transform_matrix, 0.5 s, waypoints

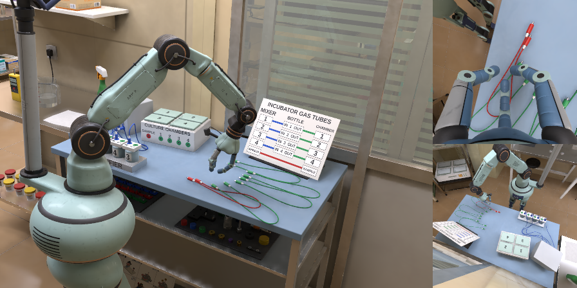R 358 -265 110, -16 34 -93, 95 -19 -24, 22, tips 0 -19 147, 17 9 146, -16 9 146. Base. Camera -963 -969 897, 80 43 -42, 49 -87 5
matrix: 0.257 0.952 -0.164 0.358 0.922 -0.191 0.336 -0.265 0.289 -0.238 -0.928 0.110; gripper: 0.022; thumb: 0.000 -0.019 0.147; index: 0.017 0.009 0.146; middle: -0.016 0.009 0.146
base: 0.000 0.000 0.000

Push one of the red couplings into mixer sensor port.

matrix: 0.724 0.683 -0.101 0.367 0.651 -0.627 0.427 -0.194 0.229 -0.375 -0.899 0.104; thumb: 0.000 -0.020 0.147; index: 0.017 0.010 0.146
